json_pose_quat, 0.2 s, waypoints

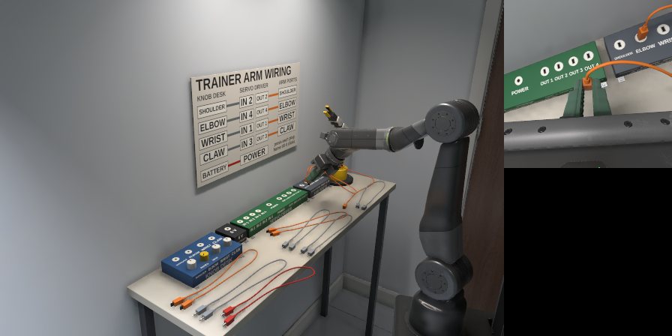R 503 -290 926, 61 -19 -77, -48 -86 -17, 11. Base. Camera 247 1079 1463, 32 -89 -34, -94 -33 -1
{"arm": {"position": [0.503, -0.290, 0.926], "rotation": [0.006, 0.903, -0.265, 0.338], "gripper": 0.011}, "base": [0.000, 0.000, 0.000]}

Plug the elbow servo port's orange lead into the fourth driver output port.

{"arm": {"position": [0.508, -0.295, 0.923], "rotation": [0.036, 0.910, -0.198, 0.362], "gripper": 0.000}}
